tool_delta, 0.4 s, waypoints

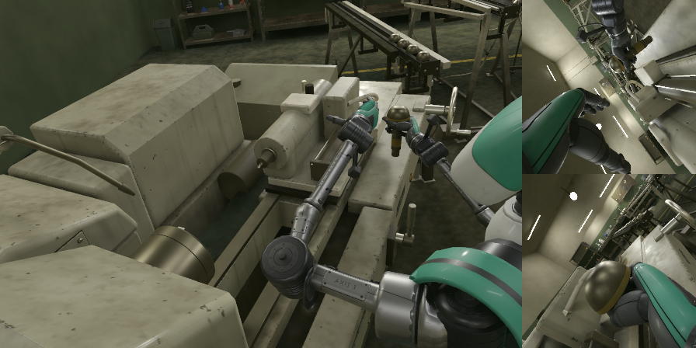R 334 610 1161, -79 -8 61, 61 0 79, 0, tips 20 48 120, 21 51 101, 6 34 94, -10 36 102, -21 40 97. L 177 479 965, -37 12 92, -93 -12 -35, 94, tips 15 8 124, 21 -101 126, 4 -101 125, -12 -102 122, -28 -101 104. Camera 778, -8 55 83, 99 14 0

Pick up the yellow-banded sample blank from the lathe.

R487433494516497501500t503532478i499486493m500500500r500500500l502497498 L499500497500500500501t500500500i500500500m500501500r500500500l500500500
